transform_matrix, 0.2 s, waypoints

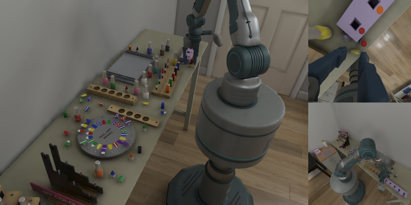R 401 -254 840, -7 -6 -100, -72 -68 9, 34. Base. Camera -248 969 1672, 46 -61 -64, -78 -63 5
matrix: 0.687 -0.723 -0.069 0.401 -0.726 -0.685 -0.060 -0.254 -0.004 0.091 -0.996 0.840; gripper: 0.034
base: 0.000 0.000 0.000

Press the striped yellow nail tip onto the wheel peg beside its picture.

matrix: 0.687 -0.723 -0.069 0.401 -0.727 -0.685 -0.059 -0.258 -0.004 0.091 -0.996 0.829
